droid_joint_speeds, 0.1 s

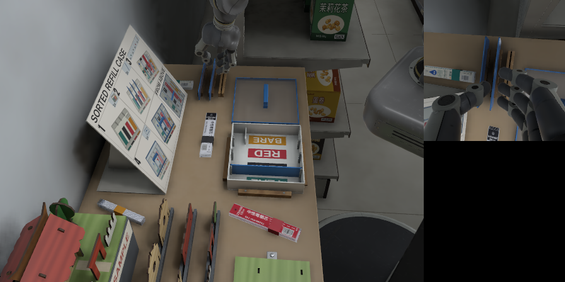R joints 23 55 39 100 113 -43 37, 704 29 111, 33 -11 -94, -75 -63 -19, 12, tips 0 -19 176, 30 16 178, 0 16 178, -30 17 178. Torso joints 852. Base. Camera -67 861 894, 49 -50 -71, -75 -66 -4

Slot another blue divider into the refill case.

[-0.01, 0.05, -0.02, -0.11, 0.05, -0.02, 0.01, 0.92, 0.000, 0.000, 0.000, 0.000, 0.000, 0.000, 0.000, 0.000, 0.000, 0.000, 0.000, 0.000, 0.000, 0.000, 0.000, 0.00]
